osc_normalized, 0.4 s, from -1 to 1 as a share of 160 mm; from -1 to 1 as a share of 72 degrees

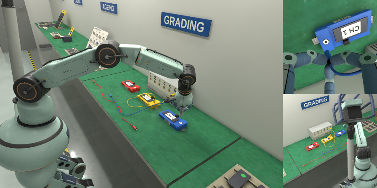R 595 -321 118, 20 17 -97, 72 65 26, 7, tips 0 -14 132, 9 5 132, -10 5 132. Base. Camera -28 -858 686, 48 72 -50, 84 -55 2

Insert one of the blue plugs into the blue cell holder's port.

[0.070, 0.039, -0.191, 0.026, -0.015, -0.023, 1.00, 0.000, 0.010, -0.006, 0.000, 0.000, 0.000, 0.011, 0.001, -0.002, 0.000, 0.000, 0.000]
